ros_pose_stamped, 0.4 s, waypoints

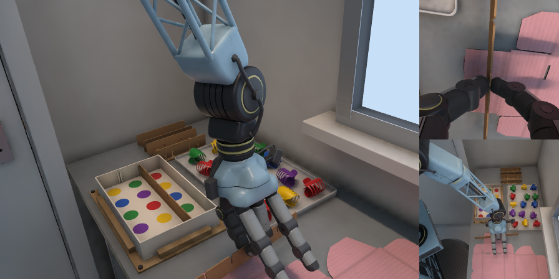R 499 -185 63, -5 -8 -100, -42 -91 9, 0, tips 0 -11 176, 30 119 162, 0 10 178, -30 119 162. Base. Camera 47 -392 527, 77 45 -46, 47 -88 -8
pose: {position: {x: 0.4988, y: -0.1854, z: 0.0632}, orientation: {x: 0.976, y: -0.213, z: -0.015, w: 0.043}}
gripper: {position: 0.0000}
thumb: {thumb_x: 0.0000, thumb_y: -0.0112, thumb_z: 0.1761}
index: {index_x: 0.0303, index_y: 0.1187, index_z: 0.1622}
middle: {middle_x: 0.0000, middle_y: 0.0100, middle_z: 0.1779}
ring: {ring_x: -0.0303, ring_y: 0.1187, ring_z: 0.1622}
base: {forward: 0.0000, left: 0.0000, turn_left: 0.000}

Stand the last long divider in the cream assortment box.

pose: {position: {x: 0.5110, y: -0.1273, z: 0.1092}, orientation: {x: 0.997, y: -0.066, z: -0.007, w: 0.046}}
thumb: {thumb_x: 0.0000, thumb_y: 0.0112, thumb_z: 0.1638}
index: {index_x: 0.0303, index_y: 0.1106, index_z: 0.1680}
middle: {middle_x: 0.0000, middle_y: -0.0235, middle_z: 0.1584}
ring: {ring_x: -0.0303, ring_y: 0.1106, ring_z: 0.1680}
